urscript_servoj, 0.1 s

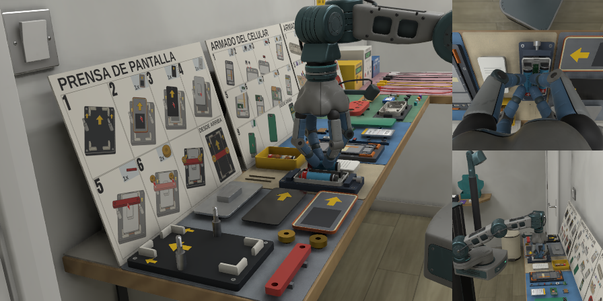R joints 108 -133 59 31 -67 90 24, 417 112 55, 0 0 -100, 37 93 0, 17, tips 0 -17 157, 18 0 157, 0 18 157, -17 0 157. Torso joints 516. Camera -219 836 379, 76 -58 -30, -62 -78 -8
servoj([1.8767, -2.3208, 1.0259, 0.5462, -1.1737, 1.5708, 0.4221])
rq_move(229)
set_thumb([0.000, -0.017, 0.157])
set_index([0.018, 0.000, 0.157])
set_middle([0.000, 0.018, 0.157])
set_ring([-0.017, 0.000, 0.157])
set_torso([0.516])

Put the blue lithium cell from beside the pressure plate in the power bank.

servoj([1.8978, -2.3363, 1.0557, 0.5158, -1.1873, 1.5708, 0.4299])
rq_move(252)
set_thumb([0.000, 0.001, 0.146])
set_index([-0.010, 0.000, 0.139])
set_middle([0.000, -0.010, 0.139])
set_ring([0.011, 0.000, 0.139])
